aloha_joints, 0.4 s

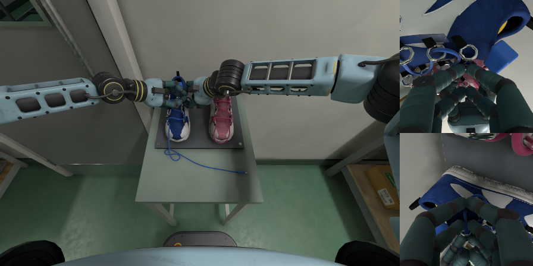R joints 98 25 -112 93 -107 32 69, 590 37 939, 46 51 -73, -83 -5 -55, 0, tips 18 -6 130, 19 6 130, -19 9 131, -19 -10 131. L joints 95 53 -110 106 -76 18 24, 569 69 965, 44 -71 -55, 79 2 61, 0, tips 19 7 132, 19 -9 132, -19 -7 131, -19 6 132. Torso joints 682. Base. Head 0 55. Camera 142 1 1371, 56 0 -83, 0 -100 0
[1.652, 0.928, -1.912, 1.845, -1.330, 0.308, 0.426, 0.00, 0.019, 0.007, 0.132, 0.019, -0.009, 0.132, -0.019, -0.007, 0.131, -0.019, 0.006, 0.132, 1.716, 0.435, -1.947, 1.623, -1.866, 0.557, 1.207, 0.00, 0.018, -0.006, 0.130, 0.019, 0.006, 0.130, -0.019, 0.009, 0.131, -0.019, -0.010, 0.131, 0.682, 0.000, 0.000, 0.000, 0.001, 0.959]

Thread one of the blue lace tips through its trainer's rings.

[1.647, 0.924, -1.909, 1.839, -1.325, 0.308, 0.420, 0.00, 0.019, 0.001, 0.130, 0.019, -0.001, 0.129, -0.019, 0.000, 0.129, -0.019, -0.001, 0.129, 1.716, 0.435, -1.947, 1.622, -1.866, 0.557, 1.207, 0.12, 0.018, -0.015, 0.131, 0.019, 0.015, 0.131, -0.019, 0.016, 0.131, -0.019, -0.015, 0.131, 0.682, 0.000, 0.000, 0.000, 0.001, 0.959]
